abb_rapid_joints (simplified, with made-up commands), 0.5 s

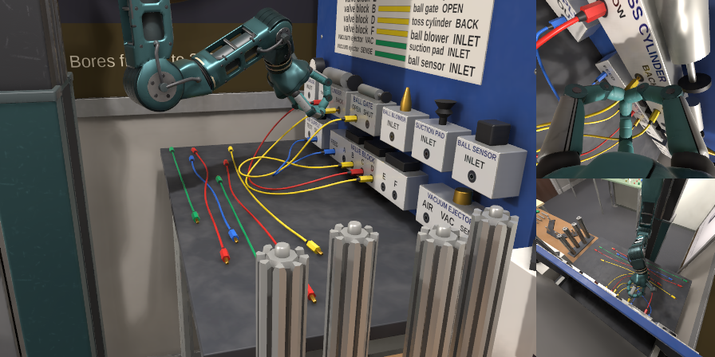R joints -17 -5 123 26 -86 67, 463 134 150, 73 1 -69, 35 -86 37, 0, tips 0 -10 138, 5 3 135, -9 5 138. Torso joints 752. Base. Camera 55 -895 375, 25 91 -34, 97 -26 1
MoveAbsJ [-16.7,-5.4,123.0,26.1,-86.0,67.2], v10, fine, tool0;
g_MoveTo 0.3;
Set_thumb [0.0,-9.6,137.7];
Set_index [5.0,2.9,134.9];
Set_middle [-8.6,5.0,138.0];
Set_torso [752.2];
Set_base [0.0,0.0,0.0];

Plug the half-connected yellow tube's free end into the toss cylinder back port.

MoveAbsJ [-16.9,-6.0,122.3,25.5,-82.3,65.2], v20, fine, tool0;
g_MoveTo 13.8;
Set_thumb [0.0,9.9,120.7];
Set_index [-14.6,-8.1,114.5];
Set_middle [15.9,-9.0,112.5];
